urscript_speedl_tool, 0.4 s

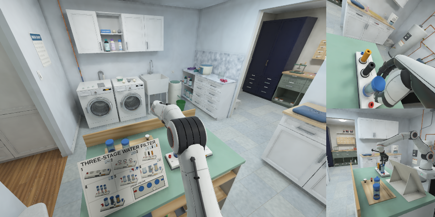R 104 627 657, 0 100 1, 94 0 -33, 53, tips 15 29 176, 35 103 178, 9 104 178, -14 61 79, -31 60 72. Base. Camera 1644, 0 48 88, 100 0 0

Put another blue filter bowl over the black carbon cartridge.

speedl(in_tool([0.000, 0.000, 0.000, 0.00, 0.00, 0.00]), a=5)
rq_move(137)
set_thumb([0.010, -0.010, 0.003])
set_index([-0.002, 0.013, 0.000])
set_middle([0.000, 0.008, 0.000])
set_ring([0.001, -0.008, 0.023])
set_little([0.000, -0.006, 0.017])
set_base([0.000, 0.000, 0.000])
